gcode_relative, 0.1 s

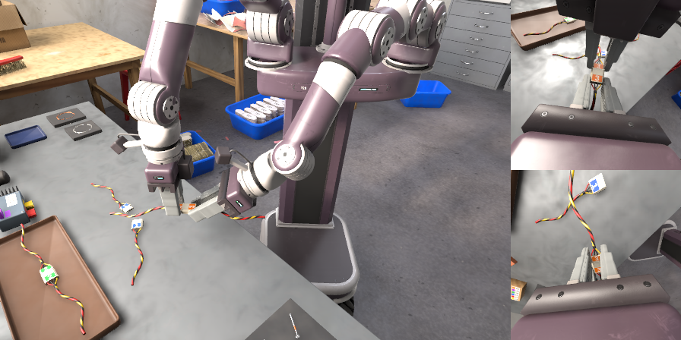R 479 -375 91, -1 1 -100, -100 0 1, 20. L 479 -328 81, 1 -82 -57, -100 -1 0, 22. Camera 967 -195 542, -81 -3 -59, -4 100 1

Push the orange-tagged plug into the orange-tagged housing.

T1 G91 G1 X0.0 Y0.0 Z0.0 A0.0 B0.0 C0.0 S0.0
T2 G91 G1 X-0.1 Y-0.3 Z-0.7 A0.1 B-0.3 C0.0 S38.4
